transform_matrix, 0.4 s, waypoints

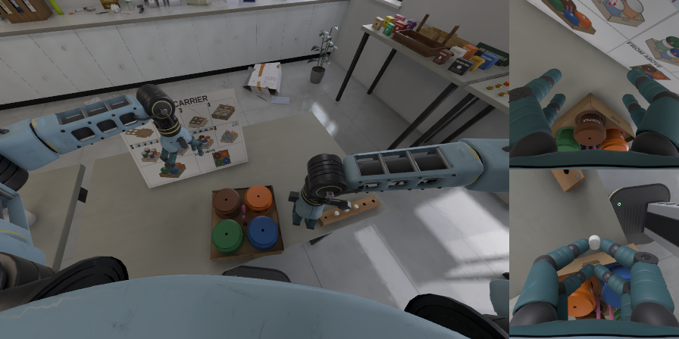R 315 -114 123, 0 -1 -100, -100 10 0, 9, tips 19 -12 130, 19 13 131, -19 6 128, -19 -6 128. L 464 279 152, 0 0 -100, 83 -55 0, 79, tips 19 48 131, 19 -47 131, -19 -48 131, -19 48 131. Base. Head 6 56. Camera 124 8 632, 55 5 -83, 10 -100 0
right matrix: -0.096 -0.995 0.004 0.315 -0.995 0.096 -0.007 -0.114 0.007 -0.005 -1.000 0.123; gripper: 0.009; thumb: 0.019 -0.012 0.130; index: 0.019 0.013 0.131; middle: -0.019 0.006 0.128; ring: -0.019 -0.006 0.128
left matrix: 0.554 0.833 0.000 0.464 0.833 -0.554 -0.001 0.279 -0.001 0.001 -1.000 0.152; gripper: 0.079; thumb: 0.019 0.048 0.131; index: 0.019 -0.047 0.131; middle: -0.019 -0.048 0.131; ring: -0.019 0.048 0.131
base: 0.000 0.000 0.000
head: 0.100 0.980

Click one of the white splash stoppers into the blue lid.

right matrix: -0.362 -0.932 -0.001 0.282 -0.932 0.362 -0.003 -0.018 0.003 0.000 -1.000 0.158; gripper: 0.000; thumb: 0.019 -0.002 0.127; index: 0.019 -0.005 0.123; middle: -0.019 -0.005 0.123; ring: -0.019 0.003 0.124
left matrix: 0.554 0.833 0.001 0.464 0.833 -0.554 -0.002 0.279 -0.001 0.002 -1.000 0.152; index: 0.019 -0.048 0.131; middle: -0.019 -0.049 0.131
